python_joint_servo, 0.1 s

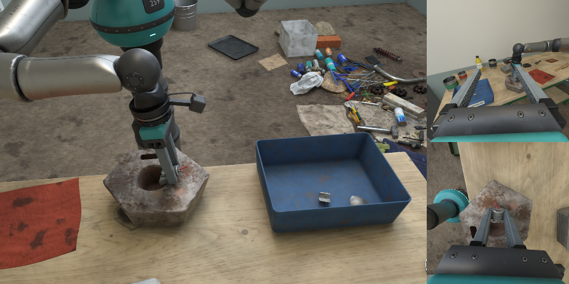R joints 55 66 -59 110 -104 86 4, 396 -269 938, 12 7 -99, 58 -81 1, 26. L joints 15 43 5 141 -86 54 -15, 346 57 1200, 43 -90 -7, -90 -43 0, 80. Torso joints 276. Camera 775 -570 1436, -50 56 -66, 76 65 -3
right.servo_j([0.969, 1.158, -1.022, 1.923, -1.813, 1.493, 0.073])
right.gripper.move(0.026)
left.servo_j([0.256, 0.758, 0.086, 2.458, -1.503, 0.941, -0.254])
left.gripper.move(0.080)
torso.move(0.276)

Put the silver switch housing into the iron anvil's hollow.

right.servo_j([0.954, 1.209, -1.016, 1.961, -1.791, 1.494, 0.069])
right.gripper.move(0.017)
